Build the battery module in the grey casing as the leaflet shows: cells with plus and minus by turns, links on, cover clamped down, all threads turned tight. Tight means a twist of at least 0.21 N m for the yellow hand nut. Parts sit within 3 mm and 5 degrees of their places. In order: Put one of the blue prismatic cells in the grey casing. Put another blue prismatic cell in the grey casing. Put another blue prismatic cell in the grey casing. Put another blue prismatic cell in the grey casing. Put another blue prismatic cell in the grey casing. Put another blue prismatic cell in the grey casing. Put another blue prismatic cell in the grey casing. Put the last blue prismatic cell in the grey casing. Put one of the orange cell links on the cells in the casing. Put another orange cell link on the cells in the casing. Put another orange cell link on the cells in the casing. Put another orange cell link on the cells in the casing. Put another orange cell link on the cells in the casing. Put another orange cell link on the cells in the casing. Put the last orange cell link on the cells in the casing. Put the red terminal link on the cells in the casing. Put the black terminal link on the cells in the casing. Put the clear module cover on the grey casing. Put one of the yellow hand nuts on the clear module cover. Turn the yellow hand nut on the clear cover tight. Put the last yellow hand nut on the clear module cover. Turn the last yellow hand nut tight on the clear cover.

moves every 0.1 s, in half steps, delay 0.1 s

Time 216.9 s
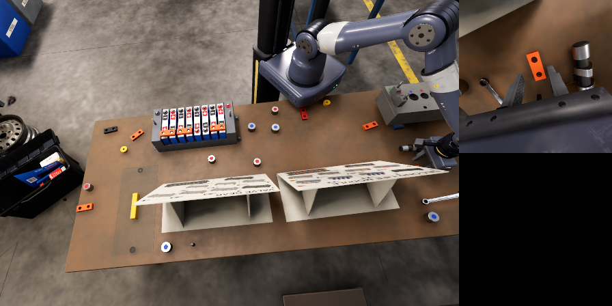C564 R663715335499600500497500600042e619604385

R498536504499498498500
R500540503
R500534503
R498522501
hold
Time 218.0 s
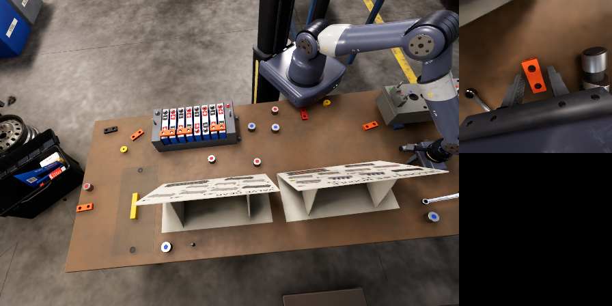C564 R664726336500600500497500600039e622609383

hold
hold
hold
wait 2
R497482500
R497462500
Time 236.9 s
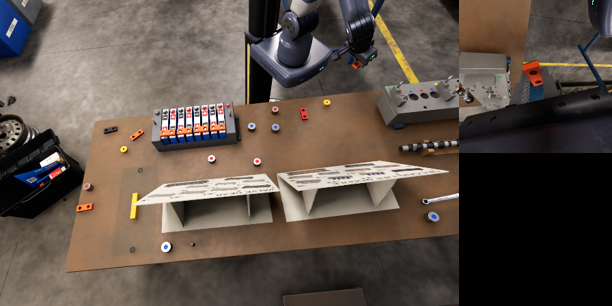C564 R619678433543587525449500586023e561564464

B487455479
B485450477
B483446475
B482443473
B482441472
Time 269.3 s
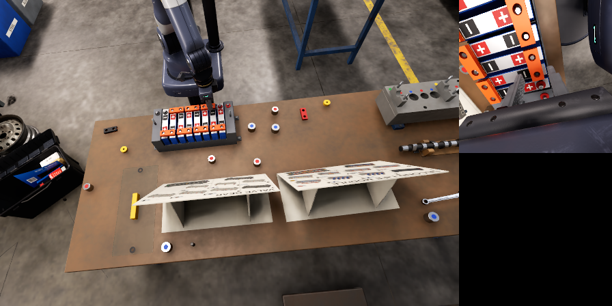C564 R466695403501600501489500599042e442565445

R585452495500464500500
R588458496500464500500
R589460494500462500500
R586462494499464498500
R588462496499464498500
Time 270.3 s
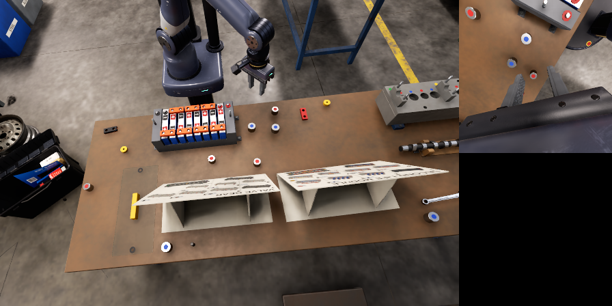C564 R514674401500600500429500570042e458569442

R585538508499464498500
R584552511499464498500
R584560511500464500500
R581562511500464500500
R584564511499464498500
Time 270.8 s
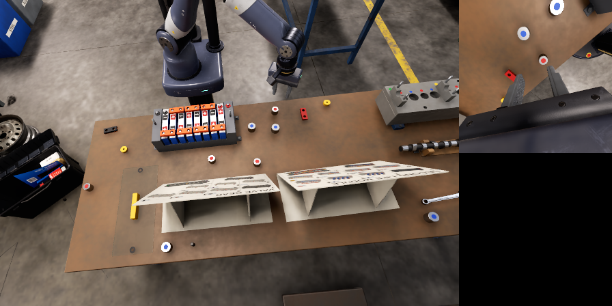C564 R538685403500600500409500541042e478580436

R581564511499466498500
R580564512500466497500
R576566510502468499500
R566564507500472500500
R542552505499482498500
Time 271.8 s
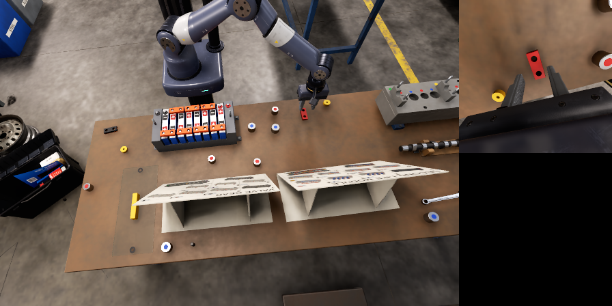C564 R570714407499600500400499496042e505607432

hold
hold
hold
R498496501
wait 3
R497512500
R496528501
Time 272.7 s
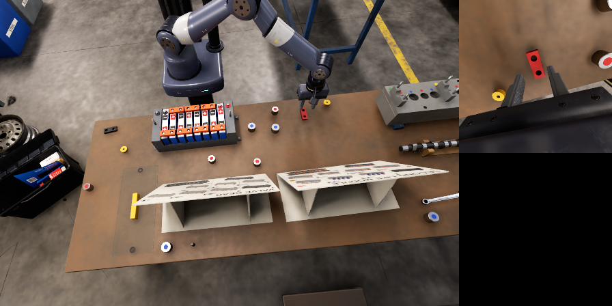C564 R570714407500600500400500496042e505606432

R496540501502498499500
R496544501
R497538500
R497526500
hold
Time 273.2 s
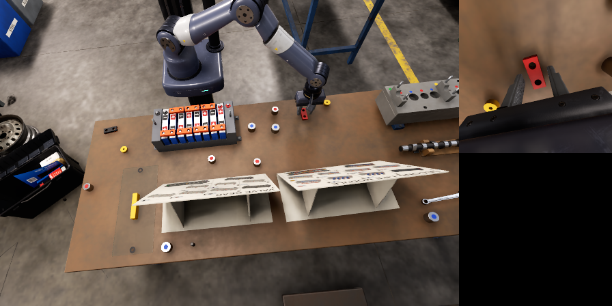C564 R569723407500600500400500495042e508612431

R498500501
hold
hold
R497500500500500500460
R497500500500500500460
R498498501500500500462
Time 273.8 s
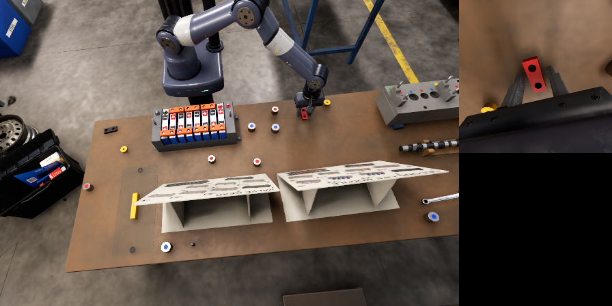C564 R569726407500600500400500495038e508613431

hold
hold
hold
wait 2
R496484501
R490470500499496498500
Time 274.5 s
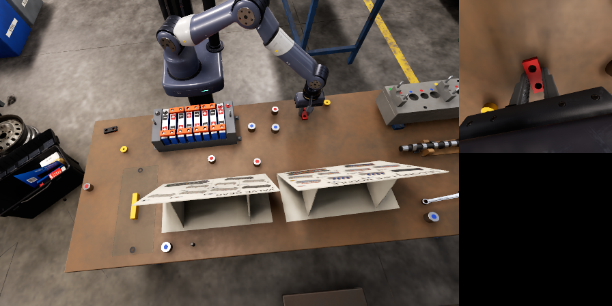C564 R569726407500600500400500495023e508613431

R472456499499486498500
R452452499500478500500
R439454499501470502500
R433460501500466503500
R432466500498466501500
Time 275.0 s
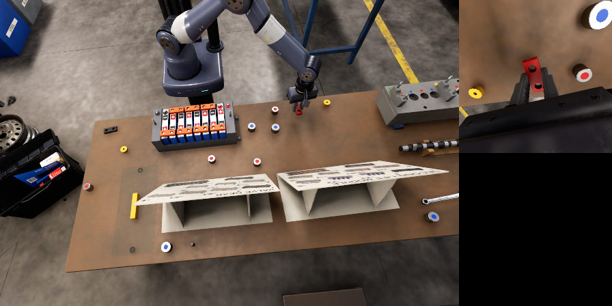C564 R558714407500600500403500476023e500601432

R429470499500464500500
R430472498500464500500
R430470498500464500500
R429470499501464502500
R430472501498466501500
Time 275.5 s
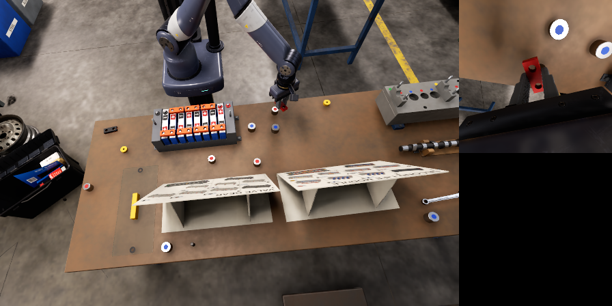C564 R541707406501600500415501447023e487587433

R429472499498466501500
R430472498500464500500
R430472498501464502500
R430472501500466503500
R430472501498466501500
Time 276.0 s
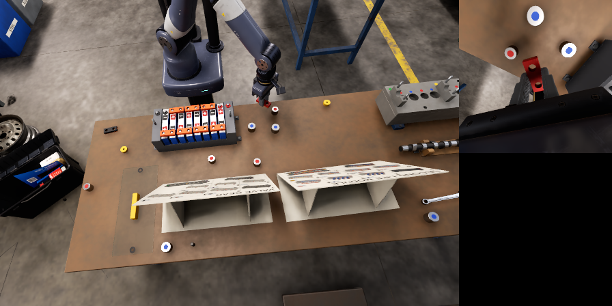C564 R520698406500600500440500420023e473577435

R429470499500464500500
R430470498500464500500
R432472500500466500500
R429472499500464503500
R429472499500464503500
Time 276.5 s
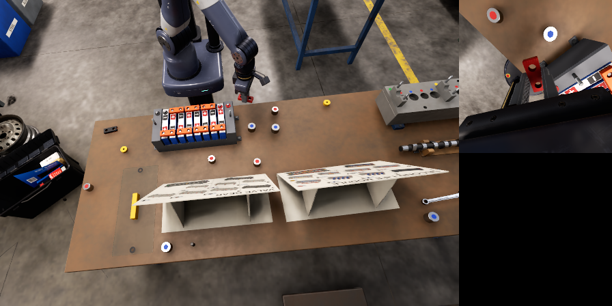C564 R501691405501600500470500405023e458569441

R429476499500464500500
R430484498500466500500
R436506499498468501500
R444528500498472501500
R464538500501482502500
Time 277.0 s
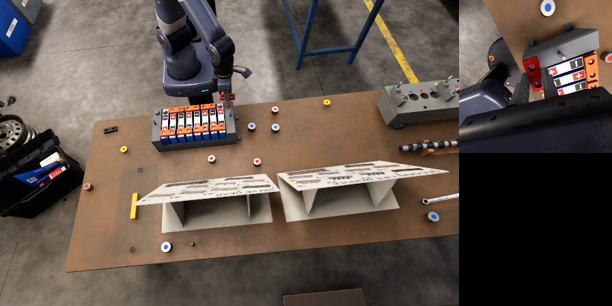C564 R485687405501600500499500400023e446565447

R484536499501492502500
R497522500
hold
hold
hold
R499502498499500498500
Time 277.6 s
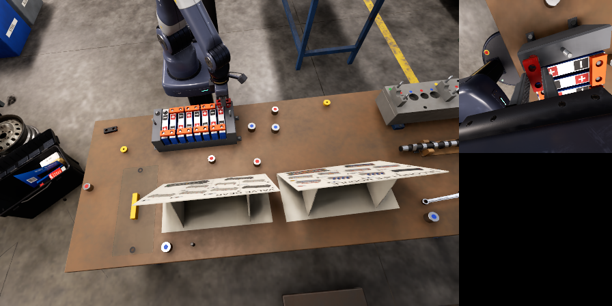C564 R480695405500600500508500400023e448567442

R500506497
R500508497
R499508498502498499500
R497510500
R497510500
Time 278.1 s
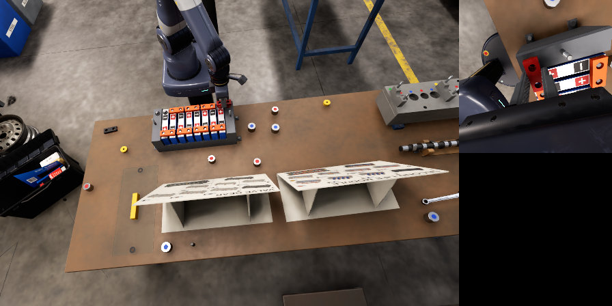C564 R480696404501600500509500400023e449567441

R497510500
R498510501
R498508501
hold
hold
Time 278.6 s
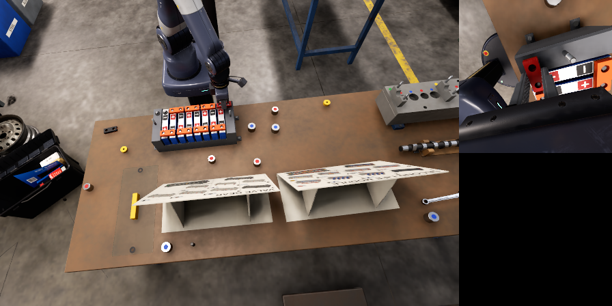C564 R480699405501600500509500400023e451568438

R499498498500500500519
hold
hold
R498500501
hold
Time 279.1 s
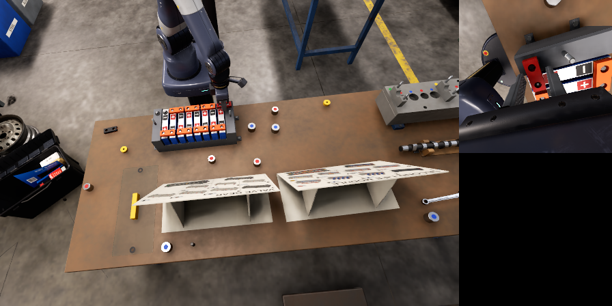C564 R480699404501600500509500400042e451568438

hold
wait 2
R497480500
R492458499
R468442497
R441434492
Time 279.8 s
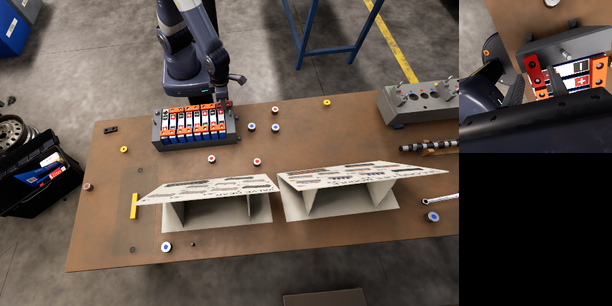C564 R480696404501600500509500400042e448567442

R416446486500498500500
R400464481
R394480481498498501500
R389488480498496501500
R389492480
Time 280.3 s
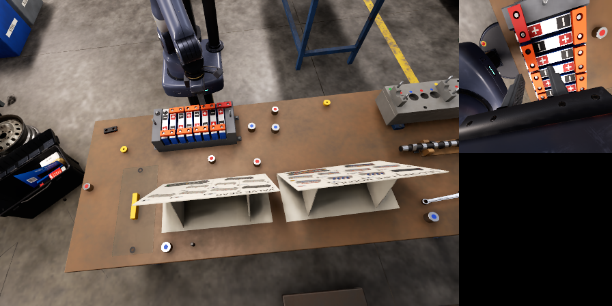C564 R457682400501600500510500401042e435564456

R389492480500498503500
R389494480500496503500
R389498480
R389504484500498503500
R387510488500498503500
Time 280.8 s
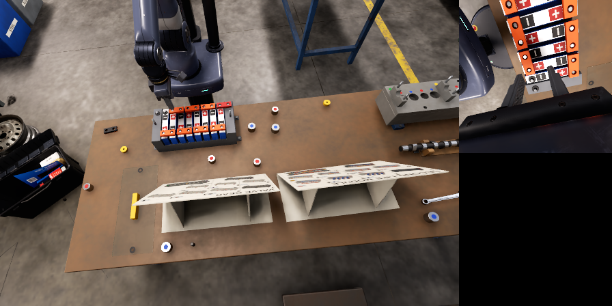C564 R430680395502600499513499401042e432564456

R385520492501496502500
R389528497
R393534499500498503500
R394540503500498503500
R396544506500496503500
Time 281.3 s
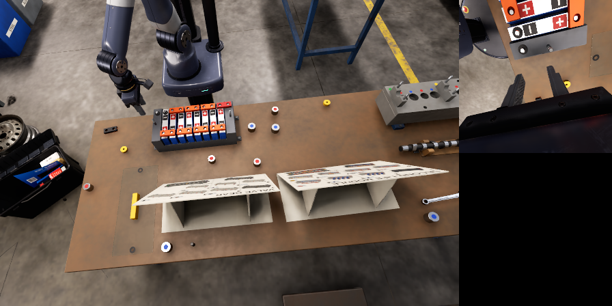C564 R400685393502600500515500401042e424565444

R396546506
R396548506
R396548506501498502500
R396548506501496502500
R396550506500496503500
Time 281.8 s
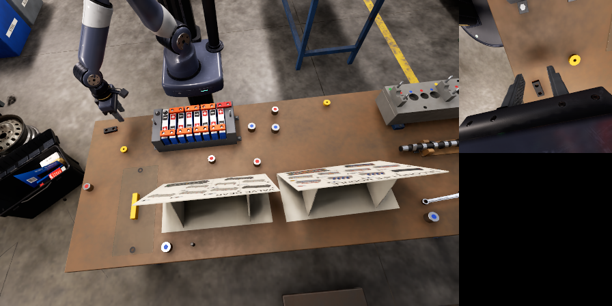C564 R369698395501600500518500402042e405572432

R405550508
R415552507498498501500
R440550504
R466540501
R487522500501500502500
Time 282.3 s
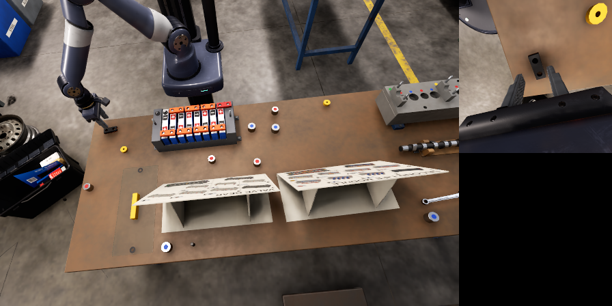C564 R346712396501600499520499402042e386584426

R498506501
hold
hold
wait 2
R503500500
hold
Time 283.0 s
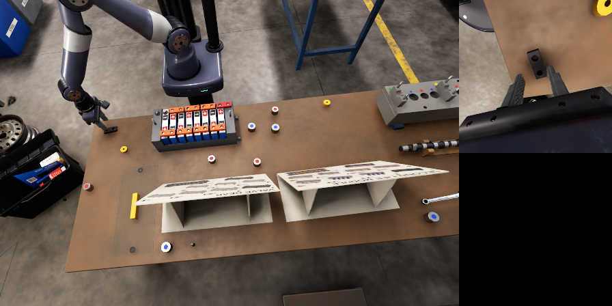C564 R344715396500600500520500402042e383587425

R503500500
hold
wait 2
R502510496500498500500
R502524493500496500500
R501536494501496502500
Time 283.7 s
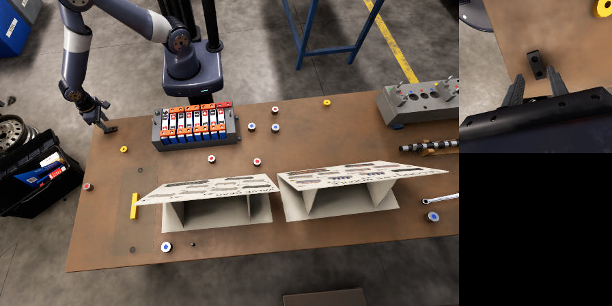C564 R344715396500600500520500402042e383587425

R502542499
R502534499
R501524502
R501510502
hold
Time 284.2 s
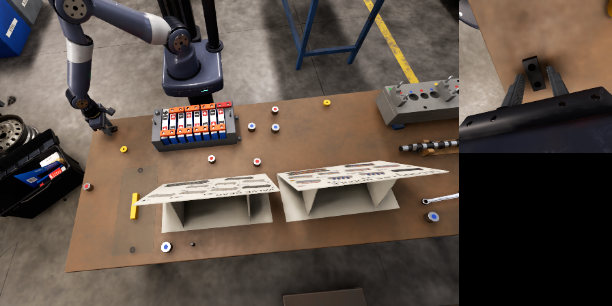C564 R344725395500600500522500403042e379593421

hold
R500500500500500500460
R501500502500500500460
R503498500500500500461
hold
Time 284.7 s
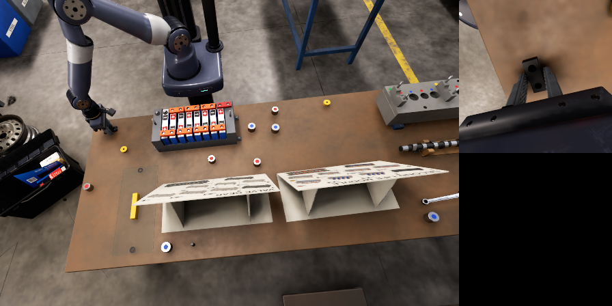C564 R345726395500600500522500403026e379593420

R500500500
hold
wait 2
R504486502
R511470501
R530454502500502500500
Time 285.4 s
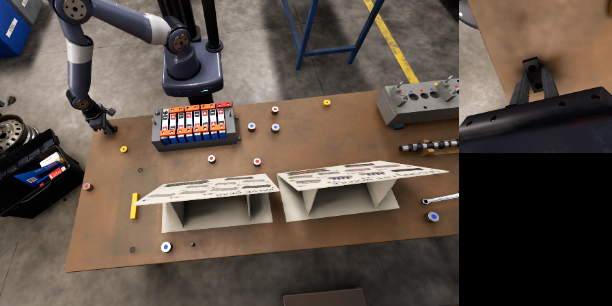C564 R345725395500600500522500403023e379592421

R551444504500504500500
R572440505500504500500
R585442505499504498500
R590448506499506498500
R592450508500506500500
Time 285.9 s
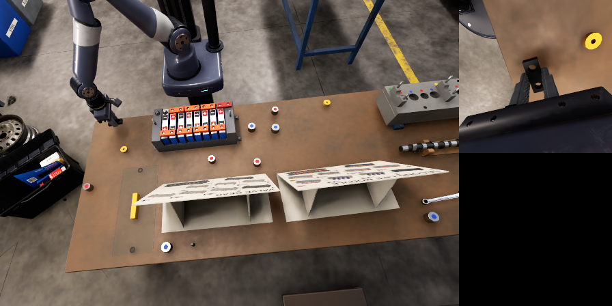C564 R360710396499600500520500402023e394579426

R593450506500506500500
R593452506500506497500
R590452506500506497500
R592452505499506498500
R595454505499504498500
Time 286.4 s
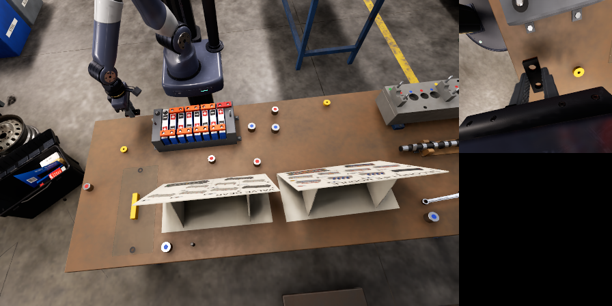C564 R385696398499600500514500401023e415568437

R595460505500504497500
R592482505500506497500
R579508505502506499500
R550526502
R519534498499502498500
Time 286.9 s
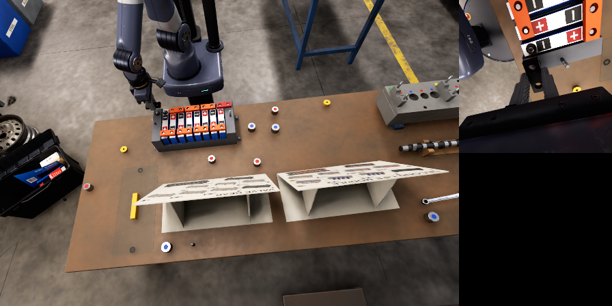C564 R408689399499600500509500400023e428564449

R503522498
hold
R500500500
hold
hold
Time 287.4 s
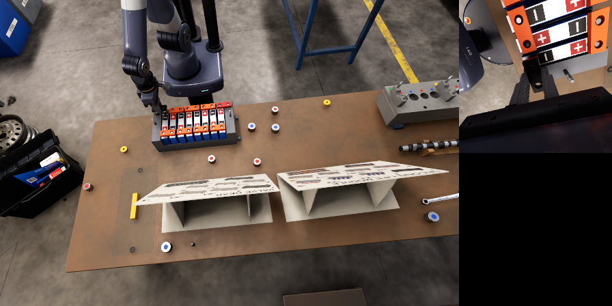C564 R413694399500600499508499400023e427565444

hold
R497500500
hold
R497500500
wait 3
R500502500500498500500
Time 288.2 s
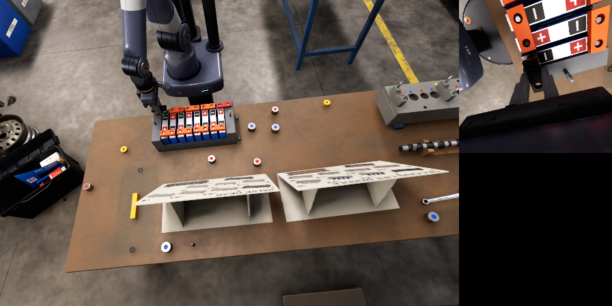C564 R412694399500600499508499400023e427565444

R500506500
R500510500501498502500
R500510500
R500510500
R500512500
